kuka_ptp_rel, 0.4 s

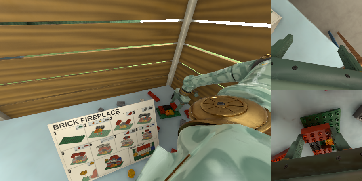R joints 71 112 -103 100 127 -51 -67, 236 -589 787, 14 18 -97, -80 61 0, 63. L joints 106 73 -78 137 147 -125 109, 351 290 1010, 0 0 -100, 0 100 0, 110. Torso joints 262. Base. Head -48 40. Camera 155 -63 1308, 51 -57 -64, -74 -67 0

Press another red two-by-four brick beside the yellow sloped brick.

R: PTP_REL {A1 0.01, A2 -1.75, A3 -1.90, A4 -1.20, A5 -0.04, A6 2.37, A7 -0.81}
R: GRIP(52.6)
